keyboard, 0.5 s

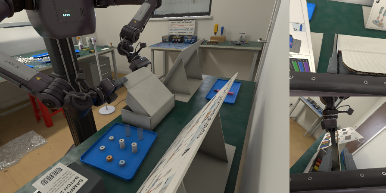R -106 248 623, 56 -1 83, 54 -76 -37, 24. L 22 299 775, 62 66 -41, -54 -1 -84, 2. Base. Camera 1232, -3 46 89, 100 6 0

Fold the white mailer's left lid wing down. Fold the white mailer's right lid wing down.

R> d2 r1 w1 L> x2
